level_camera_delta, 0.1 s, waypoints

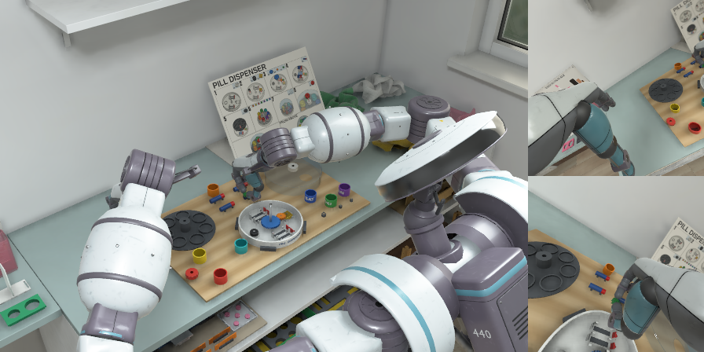R -49 1081 1375, -1 100 1, -57 -1 82, 3, tips 24 41 133, 27 72 136, 9 56 78. L -268 859 968, 0 100 0, 65 0 -76, 119, tips 22 14 152, 30 -130 154, 6 -130 154. Base. Camera 1147, 0 59 80, 100 0 0

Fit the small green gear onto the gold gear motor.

R539507492499497499498t501505498i501496498m500500500 L500500501500500500500 B501500500
